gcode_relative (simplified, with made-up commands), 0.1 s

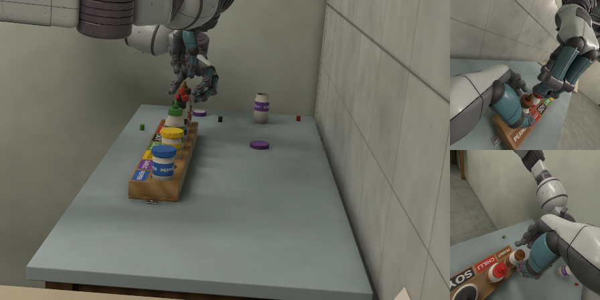R 582 407 210, 0 0 -100, -65 76 0, 44, tips 21 26 153, 34 90 154, 9 90 155. L 579 433 139, -32 -80 -50, -93 38 0, 63, tips 21 -16 153, 34 -100 155, 9 -100 155. Base. Camera 1040 -1432 554, -17 94 -29, 98 20 7

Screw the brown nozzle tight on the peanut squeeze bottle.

T1 G91 G1 X-1.6 Y4.5 Z-5.1 A0.0 B-0.1 C1.9 S44.1
T2 G91 G1 X0.1 Y0.4 Z-16.3 A0.0 B0.0 C0.0 S63.3
